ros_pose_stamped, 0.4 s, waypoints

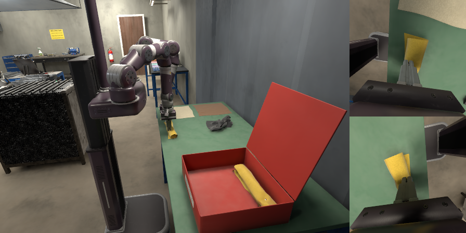R 277 72 43, 0 0 -100, -100 0 0, 2. L 276 194 44, 0 0 -100, 100 0 0, 2. Base. Camera 187 -1088 631, 10 91 -40, 99 -13 -4
right_pose: {position: {x: 0.2767, y: 0.0721, z: 0.0427}, orientation: {x: 0.707, y: -0.707, z: 0.000, w: 0.002}}
right_gripper: {position: 0.0020}
left_pose: {position: {x: 0.2762, y: 0.1939, z: 0.0444}, orientation: {x: -0.708, y: -0.707, z: 0.002, w: 0.000}}
left_gripper: {position: 0.0019}
base: {forward: 0.0000, left: 0.0000, turn_left: 0.000}

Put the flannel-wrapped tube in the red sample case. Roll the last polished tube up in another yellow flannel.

right_pose: {position: {x: 0.2776, y: 0.0728, z: 0.0488}, orientation: {x: 0.707, y: -0.707, z: 0.000, w: 0.004}}
right_gripper: {position: 0.0061}
left_pose: {position: {x: 0.2779, y: 0.1940, z: 0.0494}, orientation: {x: -0.708, y: -0.707, z: 0.003, w: 0.002}}
left_gripper: {position: 0.0060}
